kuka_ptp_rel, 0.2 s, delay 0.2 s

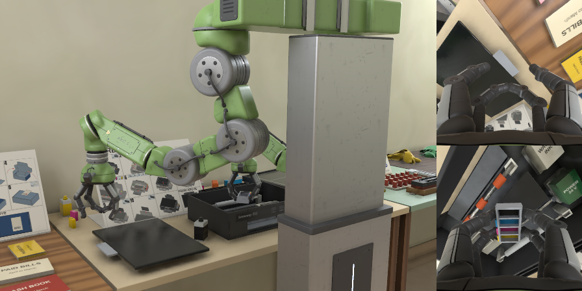R joints -6 -12 43 84 117 151 78, 453 -159 99, 0 0 -100, 71 71 0, 39, tips 18 -27 146, 18 27 146, -18 27 146, -18 -27 146. L joints 29 -21 73 60 59 -146 -102, 423 385 143, 0 0 -100, 66 75 0, 66, tips 18 41 146, 18 -41 146, -18 -5 139, -18 5 139. Torso joints 743. Base. Camera -846 832 567, 82 -55 -17, -56 -83 0

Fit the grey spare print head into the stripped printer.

R: PTP_REL {A1 3.29, A2 0.15, A3 -0.78, A4 0.90, A5 -0.16, A6 0.51, A7 2.91}
R: GRIP(23.7)
